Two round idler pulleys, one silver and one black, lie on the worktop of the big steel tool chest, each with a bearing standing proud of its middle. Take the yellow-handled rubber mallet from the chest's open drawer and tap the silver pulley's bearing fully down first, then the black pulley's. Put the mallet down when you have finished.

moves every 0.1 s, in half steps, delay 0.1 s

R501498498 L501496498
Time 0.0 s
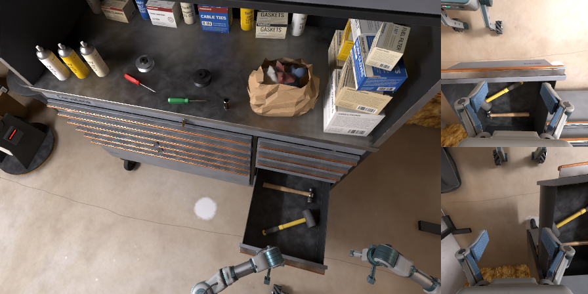C564 R633835263500600501406500533096e694791211 L529841263500600500406500534096e457797228

L513504510500506500500
L530516526499514497496
L548530545498524495500
L564540560499532493497
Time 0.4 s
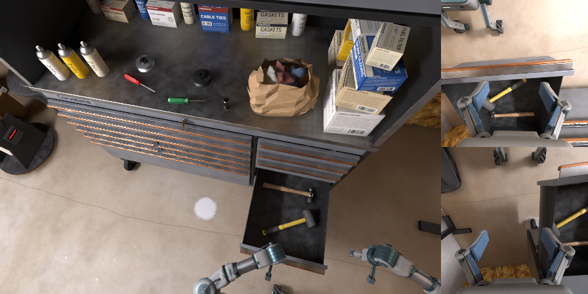C564 R633835263500600500406500533096e694791211 L536846270503600498411504546090e462802234

L571544567499534493500
L575544569499536493497
R502496496 L575544569501536494500
L574544571501536492500
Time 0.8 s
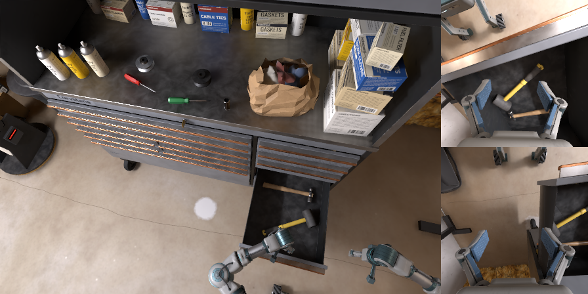C564 R633835263500600500406500533096e694791211 L551856283507600495424508565086e477813247

L572544570501536492500e580530547
L574544571501536492495e585524545
L574546571501536492500e593522542
L574544571501536492497e599518538
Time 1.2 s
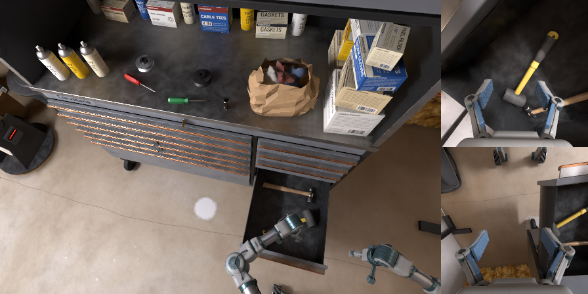C564 R633835263500600500406500533096e694791211 L566866299510599491445513582081e495819257

L575544569501536492500
L573544568501534492500
L564538560501530494500
L548526546502524494500
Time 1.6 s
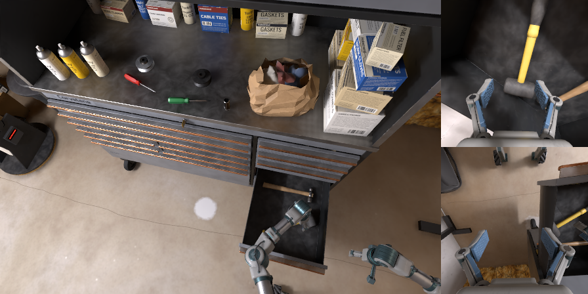C564 R633835263500600500406500533096e694791211 L582876313512598485469518593078e518821263

L529514528503514497500
L511502511
hold
L499496497503500499500
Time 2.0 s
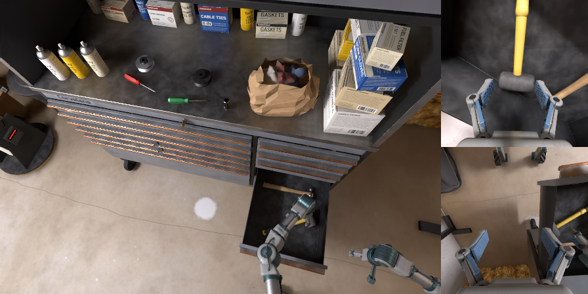C564 R633835263500600500406500533096e694791211 L586878317513598485475518595078e526820264

L501496498501500498487
L503510497
L507534494502500501479
L510552491502502501500
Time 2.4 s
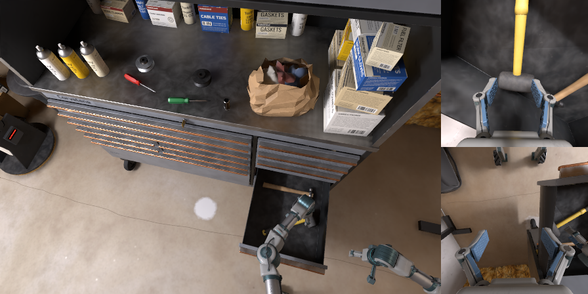C564 R633835263500600500406500533096e694791211 L587882317513598485475517595056e526822263

L512558492503502499497
L509558493
L505554493
L502544494
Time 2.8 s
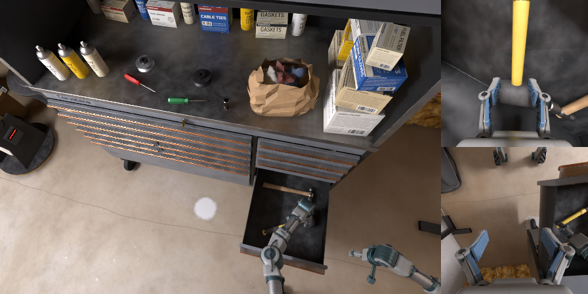C564 R633835263500600500406500533096e694791211 L588896316513598486476517596053e531827261

L502530494
L500516496
L500504496
hold
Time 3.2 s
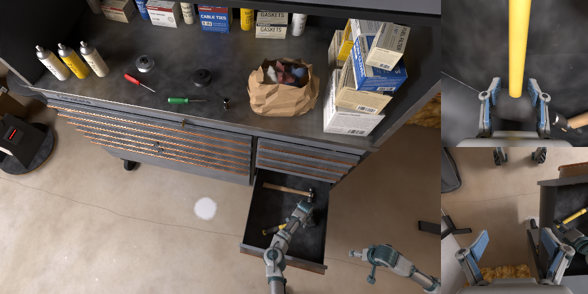C564 R633835263500600500406500533096e694791211 L589901315513598486476517596053e533829260

L502496496500500500460
L500496496500500500460
L500494496500500500460
L499496497500500500465
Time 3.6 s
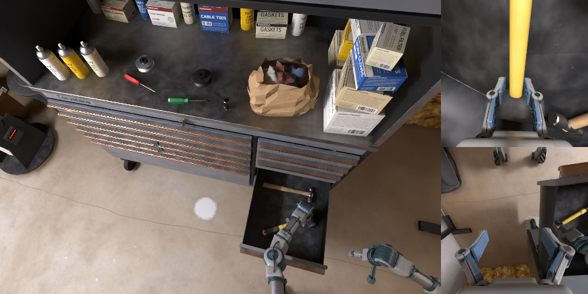C564 R633835263500600500406500533096e694791211 L589901315513598486476517596022e533829260

hold
hold
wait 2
L501468498
L501436498e482476512
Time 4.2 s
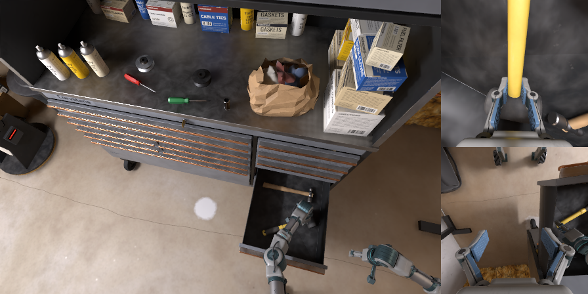C564 R633835263500600500406500533096e694791211 L589899315513598486476517596022e532829260

L501402498e475462518
L499382497e480458517
L499374497e487454516
L500376496500500500500e491452516
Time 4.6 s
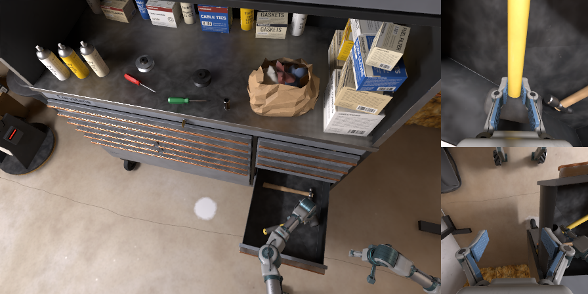C564 R633835263500600500406500533096e694791211 L589881315513598486476516596022e525820264

L502378496506498502500
L498378499512496503500
L490380498515496504500
L477384497515496504500
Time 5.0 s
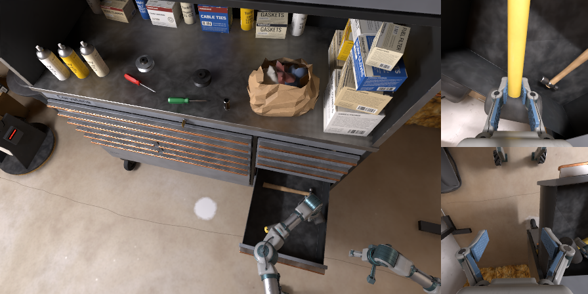C564 R633835263500600500406500533096e694791211 L588853315511599495473508596022e520811266

L453396493515496504500
L430410492517494505500
L413422491515494504500e427468488
L404430490515496506500e424472480
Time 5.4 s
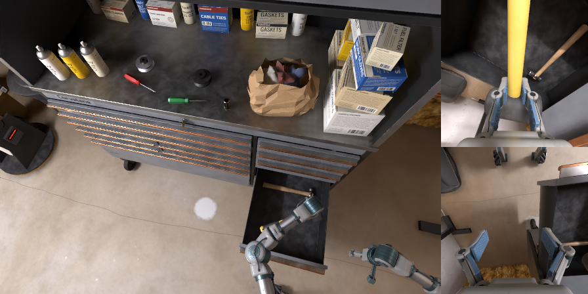C564 R633835263500600500406500533096e694791211 L577836314508599506470496595022e506804265

L400434490520494509500e423474476
L401434488524492510500e427472473
L403434489526492511500
L402432491528492512500
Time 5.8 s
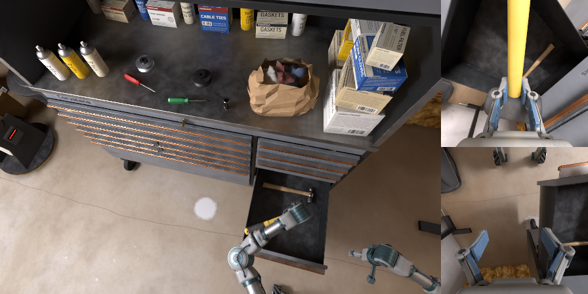C564 R633835263500600500406500533096e694791211 L553822312501597525466477591022e489798258

L401434488529492513500
L401432488529490513500
L403432489529490513500
L402432491529490513500
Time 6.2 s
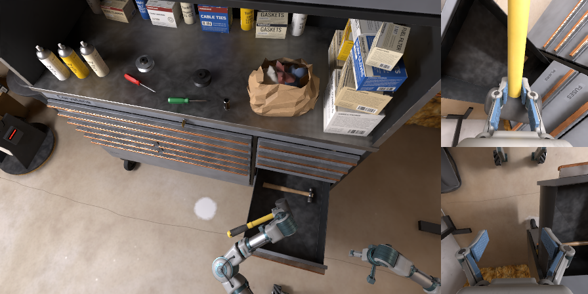C564 R633835263500600500406500533096e694791211 L534811311492590543464458583022e473793248

L403434489529492513500
L401434488529492514500
L403434487529490514500
L403432487529490514500
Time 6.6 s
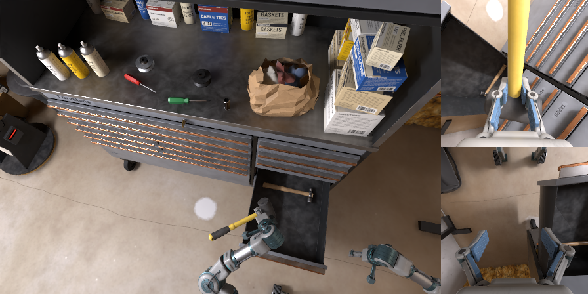C564 R633835263500600500406500533096e694791211 L513798310481578560464438569022e461790235

L403434487529490514500
L403434487529492514500
L405434488529492514500
L403434487528490516500
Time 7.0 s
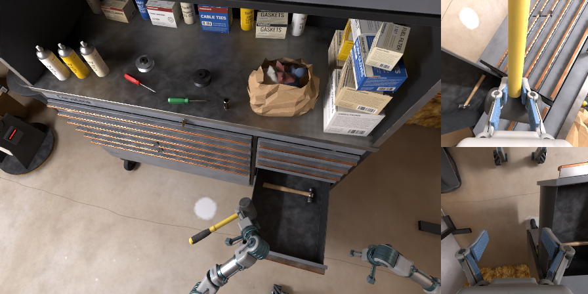C564 R633835263500600500406500533096e695791211 L488784308469559575468419550022e452787219

L404434485528490516500
L404434485528490516500
L404432485529492514500e482496436
L406434486528492516500e486500442
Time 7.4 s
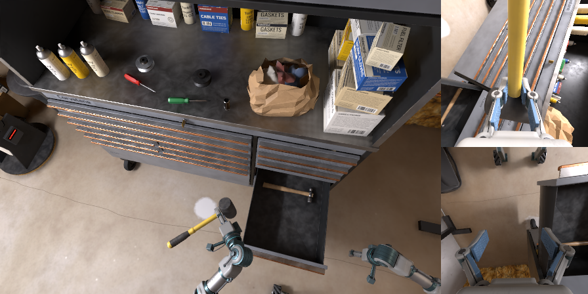C564 R633835263500600500406500533096e695791211 L470772306459541581474409533022e446785203

L403434487530490517500e489500445
L408436487528490516500e492500453
L423446487522494514500
L448460489515496511500
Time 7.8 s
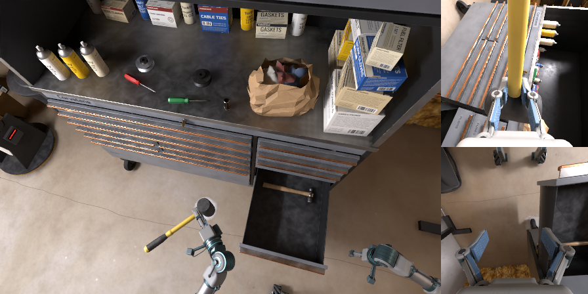C564 R633835263500600500406500533096e695791211 L447759304450517585485402511022e444785192

L475476493508496506500
hold
hold
hold
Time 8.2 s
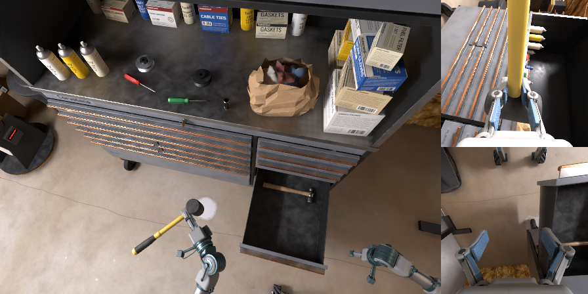C564 R633835263500600500406500533096e695791211 L444756304448513584487401507022e444785191

hold
hold
L502492494
L504488495
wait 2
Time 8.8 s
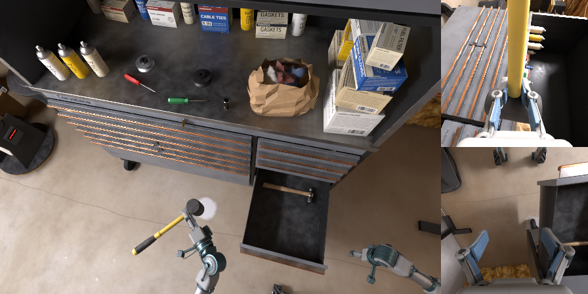C564 R633835263500600500406500533096e695791211 L444756303448513584487401507022e444785191

L502494494
hold
hold
R501492498 L502488496
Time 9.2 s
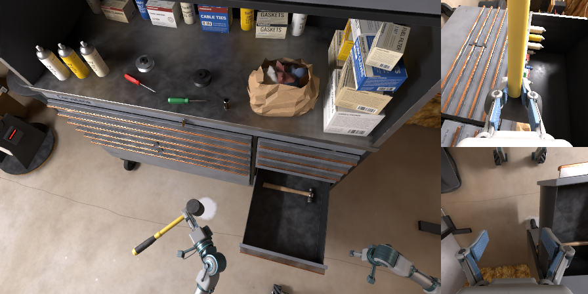C564 R633835263500600500406500533096e695791211 L444756303448513584487401507022e444785191

R501484498e492500503 L502480496502500501500e500482500
R502474496502500501500e489496500 L501472494e500466496
R502468494e488486497 L501464492503500499500e498460495
R502462496e486478496 L502456490e498456499
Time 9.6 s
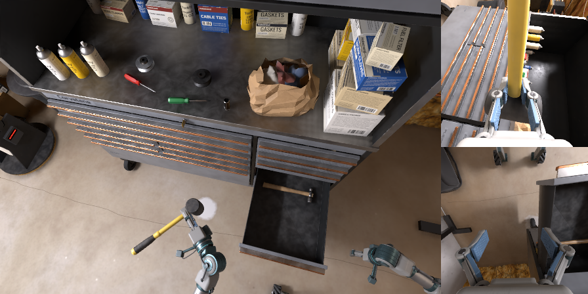C564 R633829263500600501406500533096e694789210 L444750303448512585486401506022e444779189

R501458498501500498500e484472497 L502454494e497452501
R501450498e485466496 L502446496e498450506
R502444496e485464496 L502440494e499452508
R502448496e487464494 L502444494e499456506
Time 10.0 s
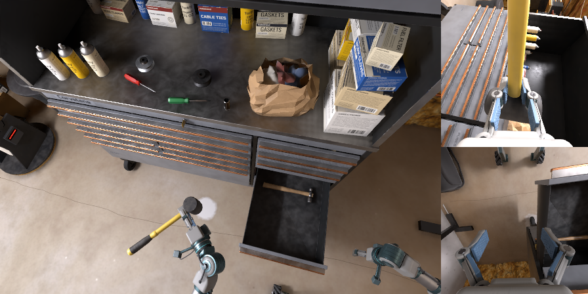C564 R633818263501600501406500533096e691782208 L444739302448512585486401506022e444768189

R502458496e487466494 L503454497e498460506
R501460498e487464494 L503456497e498460504
R501458498502500501500e487464494 L502454496e498460504
R502456496e489464495 L502452496e498458506
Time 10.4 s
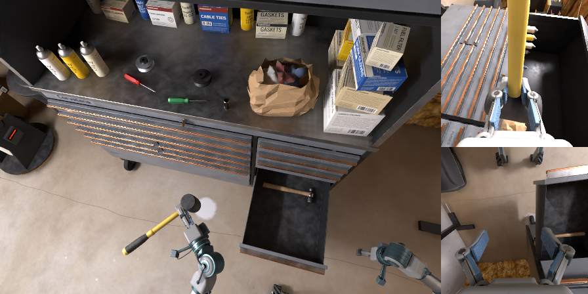C564 R633810263501600502406500533096e689774207 L444731302448512585486401506022e443759189

R502458496e489464495 L503452497e498458504
R502458496e488464497 L504454495e499462506
R503458497e487464499 L504454495e499464506
R503460497e487466499 L502458496e498464504
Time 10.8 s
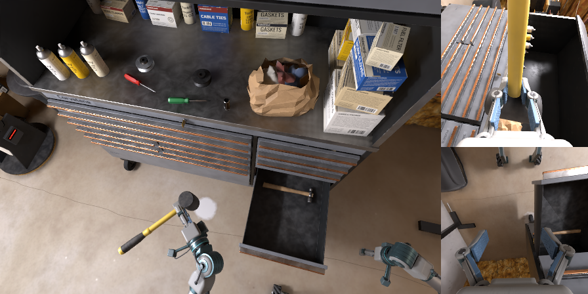C564 R633801263501600502406500533096e688766205 L444722302448512585486401506022e443750189

R502462496e487466499 L502460496e498464504
R502460496e487464499 L503456497e500462504
R502460496e487466499 L503456497e499464506
R502456496e487464501 L503452497e499462506
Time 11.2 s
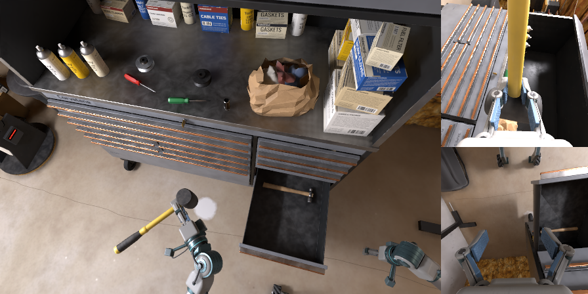C564 R633794263500600502406500533096e687758204 L444715303448513585486401506022e442742190

R502460496500500500500e487464501 L502454494e500462504
R502458496e487464501 L504454495e499462506
R501454498e487462501 L503450497e499458506
R503454499e487460501 L503452497e500456504
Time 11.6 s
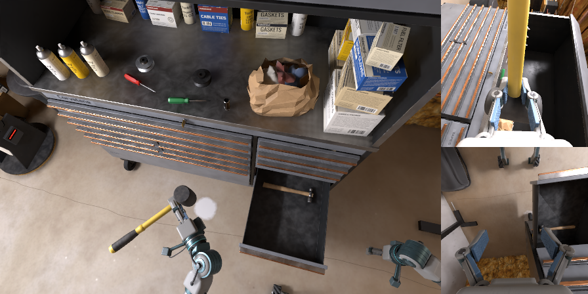C564 R633785263501600502406500533096e685750203 L444706303448512585486401506022e442733190

R503458497e489462500 L502454496e501456503
R502460494e489464500 L503454497e500460504
R502456496500500500500e488462502 L504450495e499460506
R502454496e488460502 L504450495e500456504
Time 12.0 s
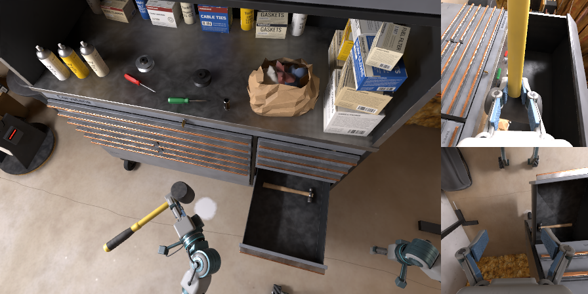C564 R633777263501600501406500533096e684742202 L444697303448512585486401506022e442724190

R502452496e488460502 L502450496499500502500e500454504
R502452496e488462502 L503450497e500454504
R502452496e488462503 L504448495e500454504
R502454496e488462503 L504448495e501454503
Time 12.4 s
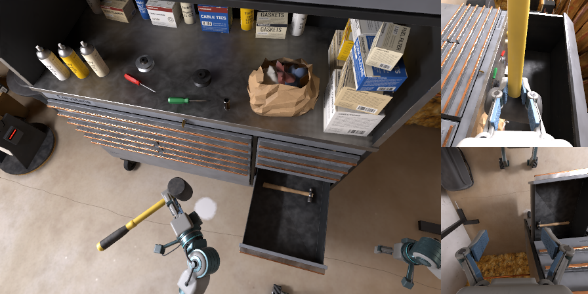C564 R633767263501600501406500533096e683733202 L444688303448513584487401507022e442713190

R502454496e488462503 L502448496e501454503
R502454496499500502500e488464503 L502450496e501454503
R502456496e488466503 L504452495e500452500
R503464497500500500500e490470502 L504460495e499450497
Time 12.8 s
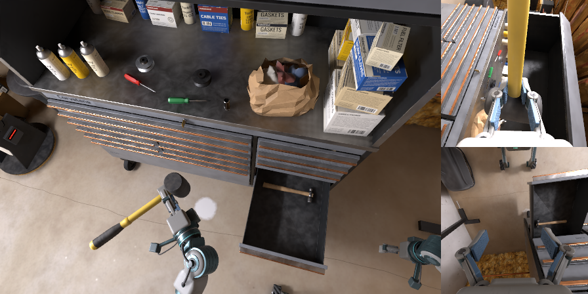C564 R632757263500600501406500533096e682726202 L444677303448513584487401507022e442702189

R503470497e490476502 L504466495e499458497
R502478494e489488504 L502474494e500472500
R502484496e489498504 L502482496e500486500
Re489502504 Le503494503
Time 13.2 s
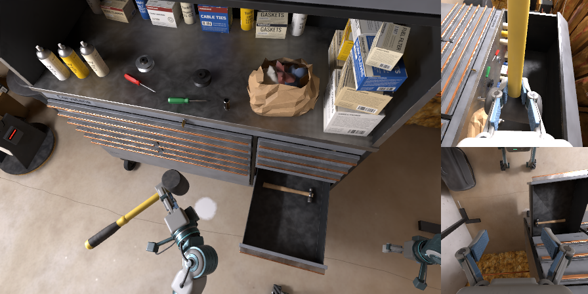C564 R633753263500600501406500533096e681723201 L444674303448513584487401507022e442695188

hold
hold
R502496494
hold
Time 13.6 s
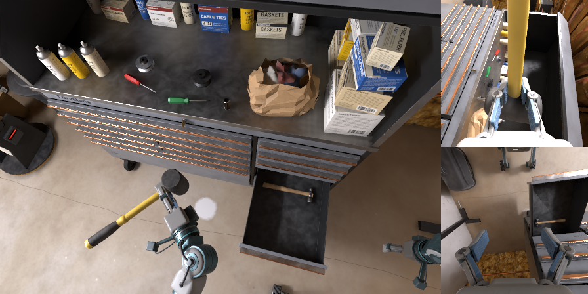C564 R633753263500600501406500533096e681723201 L444674304448513584487401507022e442695188

hold
B500503499
B501509497
B501515495
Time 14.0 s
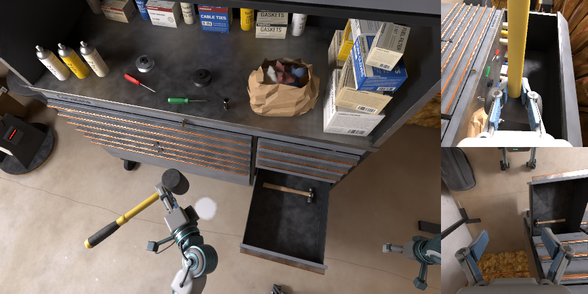C564 R633753263500600501406500533096e680723202 L444673304448512585487401507022e441695189

B501520493
B502525490
B503530488
B503535487
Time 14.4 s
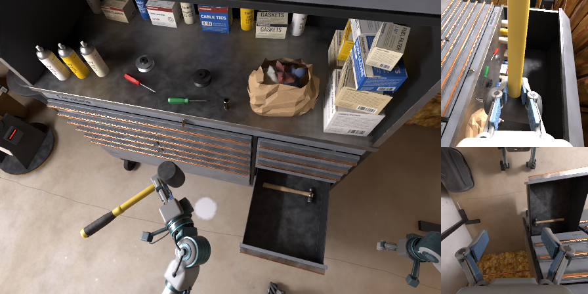C564 R626753266500600501407500536096e671723203 L439674312451513586487401507022e432694197

B503539486
B503544484
B504548482
B505553480
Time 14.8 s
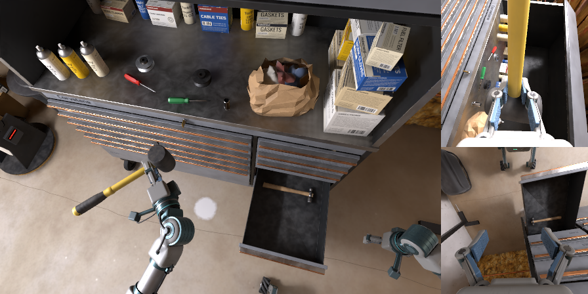C564 R615753271500600501408500540096e657723207 L430674326455513588487401508022e418695212

B505556479
B505559478
B506563477
B506566476
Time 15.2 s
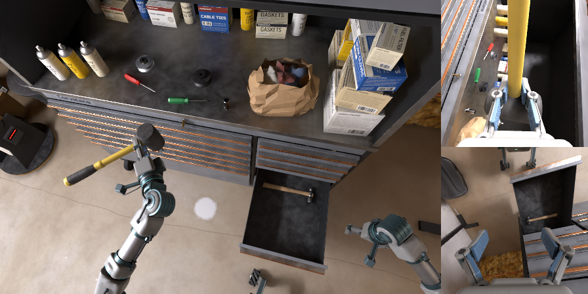C564 R600753280500600501411500546096e637723212 L419674347461513591488401508022e400695233

B506568475
B506571473
L500494496 B507572473
B507572473
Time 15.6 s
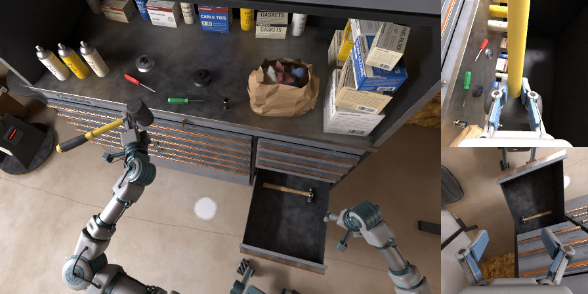C564 R580753293500600501416500554096e615723220 L406674376469513594488401510022e380695260

B507573473
B507575472
B507575472
B507574473
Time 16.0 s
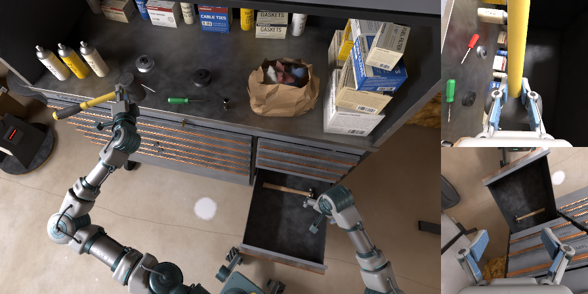C564 R565753304500600501420500560096e592723231 L398674399476513596489401511022e361695290

B507574473
B507572473
B506571473
B506568475
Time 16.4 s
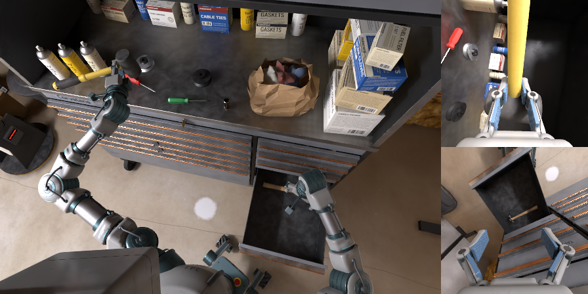C564 R550753319500600500425500566096e571723243 L390674427484513598490401512022e345695321

B506567475
B506564476
B506561477
B505557479
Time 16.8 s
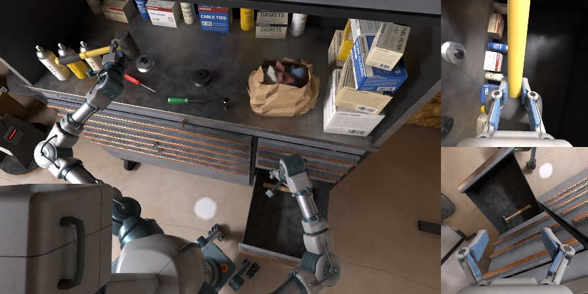C564 R537753332500600501430500572096e553723255 L386674452491513599491401512022e333695350

B505554480
B504550481
B504546483
B503541485
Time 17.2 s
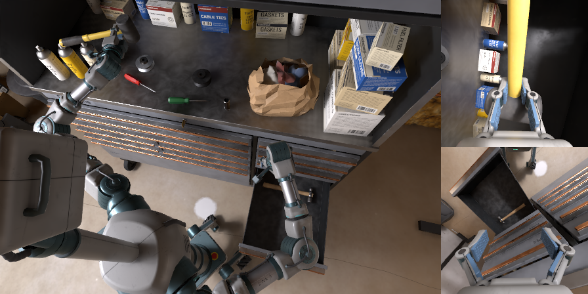C564 R527753345501600500435500576096e539723265 L384674474497513599492401513022e325695372

B503537486
B503532488
B502527490
B501521492
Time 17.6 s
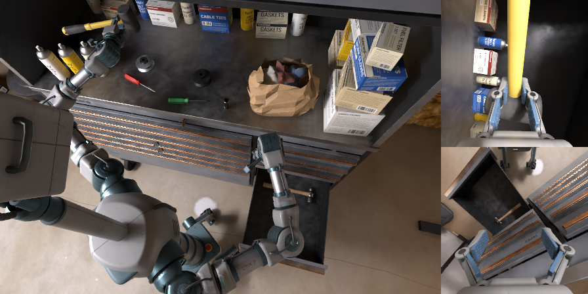C564 R522753352501600500437500578096e531723272 L383674486501513599492401513022e321695388

B501516494
B501511496
B501506498
hold
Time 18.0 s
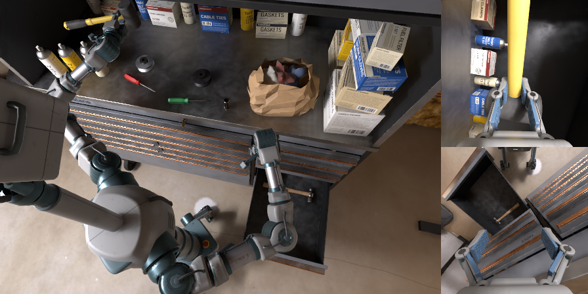C564 R520753354501600500438500579096e528723274 L383674489502513599492401513022e319695393

hold
hold
hold
hold
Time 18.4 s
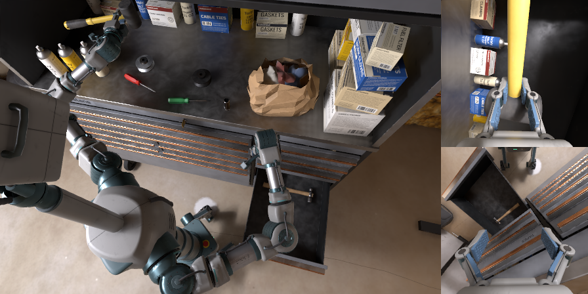C564 R521753353500600501438500579096e528723275 L384674489502513599492401513022e319695393

L496498498500498500500
L493502495500490500500
L492508492500482500500
L490514487501472498500
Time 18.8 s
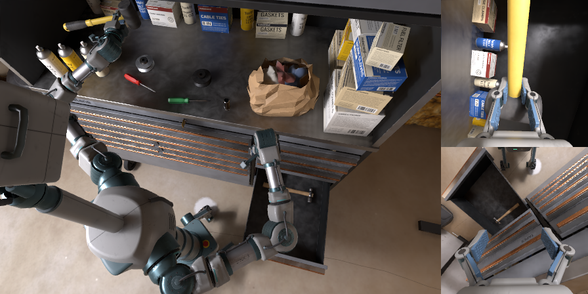C564 R520753354500600500438500579096e527723275 L382676489492513599491401512022e321696395

L488520486501464498500
L488522486500462500500
L488522488498462499500
L488522488498462499500
